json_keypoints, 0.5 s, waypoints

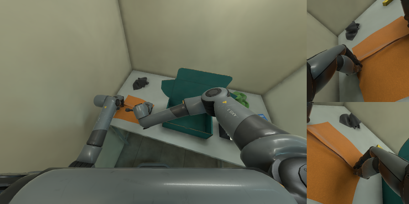R 508 54 17, 0 0 -100, 95 -30 0, 0, tips 17 38 124, 24 50 125, 6 49 125, -13 48 121. L 566 247 16, 1 -1 -100, -96 29 -1, 0, tips 16 -43 123, 24 -49 125, 6 -47 124, -13 -48 121. Base. Head 0 54. Camera 122 0 684, 58 0 -81, 0 -100 0
{"right": {"points": [508.0, 53.9, 137.2, 498.6, 57.2, 17.2, 517.6, 51.3, 17.2], "thumb": [16.7, 37.8, 124.0], "index": [23.7, 50.1, 124.8], "middle": [5.6, 49.2, 125.0], "ring": [-12.6, 47.9, 121.3]}, "left": {"points": [564.9, 247.5, 136.3, 556.4, 249.5, 16.2, 575.6, 243.7, 16.4], "thumb": [15.6, -43.2, 123.3], "index": [23.7, -49.4, 124.6], "middle": [5.6, -47.3, 124.2], "ring": [-12.6, -47.9, 121.3]}, "base": [0.0, 0.0, 0.000], "head": [0.001, 0.949]}

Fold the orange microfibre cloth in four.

{"right": {"points": [508.5, 53.2, 134.2, 498.8, 56.3, 14.3, 517.9, 50.3, 14.2], "thumb": [21.5, 73.8, 105.2], "index": [21.8, 28.8, 114.0], "middle": [5.6, 37.5, 118.9], "ring": [-12.2, 47.8, 121.3]}, "left": {"points": [566.1, 247.9, 147.7, 557.4, 249.9, 27.6, 576.6, 244.1, 27.8], "thumb": [22.1, -76.6, 105.2], "index": [21.7, -28.6, 114.6], "middle": [5.6, -37.5, 118.7], "ring": [-13.2, -48.4, 121.2]}, "base": [-0.1, 0.0, 0.000]}
